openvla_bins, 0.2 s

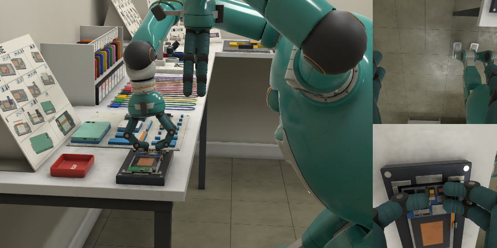R -83 63 1525, 12 96 25, 99 -10 -9, 15, tips 0 -16 127, 12 17 131, -12 17 131. L 20 -80 1106, -2 96 26, 9 -26 96, 126, tips 0 75 145, 12 -74 147, -12 -74 147. Base. Camera 1251, 2 -96 -26

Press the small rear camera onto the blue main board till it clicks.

128 130 129 128 128 128 38 128 127 130 128 128 128 128 128 128 128 128 128 128 128 128 255 128 128 128 128 128 128 128 128 128 128 128 128
